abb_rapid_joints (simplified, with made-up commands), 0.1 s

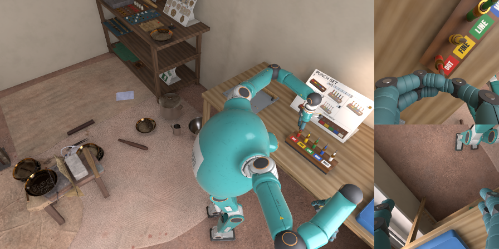R joints 120 120 -98 131 -71 93 124, 277 -402 238, 0 0 -100, 0 100 0, 126, tips 0 -75 146, 12 74 147, -12 74 147. L joints 83 62 -63 113 -92 94 -46, 432 186 142, 3 3 -100, -42 -91 -4, 0, tips 0 7 129, 12 1 119, -12 -4 130. Torso joints 472. Base. Camera -325 -768 1306, 5 66 -75, 100 -8 0
T_ROB_R: MoveAbsJ [120.4,119.9,-97.5,131.4,-70.9,92.5,124.5], v10, fine, tool0;
T_ROB_R: g_MoveTo 126.1;
T_ROB_R: Set_thumb [0.0,-74.9,145.6];
T_ROB_R: Set_index [11.5,73.6,146.7];
T_ROB_R: Set_middle [-11.5,73.6,146.7];
T_ROB_L: MoveAbsJ [83.3,62.5,-62.6,113.0,-91.6,93.7,-46.4], v10, fine, tool0;
T_ROB_L: g_MoveTo 0.0;
T_ROB_L: Set_thumb [0.0,7.0,128.8];
T_ROB_L: Set_index [11.5,1.5,118.9];
T_ROB_L: Set_middle [-11.5,-4.3,130.2];
Set_torso [472.1];
Set_base [0.0,0.0,0.0];

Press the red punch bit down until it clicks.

T_ROB_R: MoveAbsJ [120.8,120.3,-97.1,131.5,-70.7,92.9,124.5], v20, fine, tool0;
T_ROB_L: MoveAbsJ [84.7,62.6,-62.0,113.1,-89.8,95.5,-46.1], v60, fine, tool0;
T_ROB_L: Set_thumb [0.0,5.4,128.4];
T_ROB_L: Set_index [11.5,-3.8,129.6];
T_ROB_L: Set_middle [-11.5,-3.6,129.8];
Set_torso [471.2];
Set_base [0.0,-0.1,0.0];
